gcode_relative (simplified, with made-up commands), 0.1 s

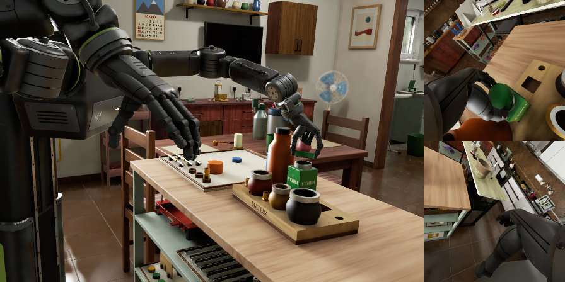R 355 -424 313, 2 1 -100, 98 -18 1, 81, tips 13 -17 100, 18 95 101, 3 95 102, -10 96 99, -24 93 82. L 634 195 171, -9 -12 -99, -97 -21 12, 50, tips 13 -6 104, 20 -69 105, 5 -69 105, -8 -35 48, -18 -34 44. Base. Camera 479 -873 426, -11 97 -21, 99 12 4

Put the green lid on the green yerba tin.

T2 G91 G1 X0.2 Y-0.4 Z-1.5 A0.0 B0.0 C0.0 S34.8
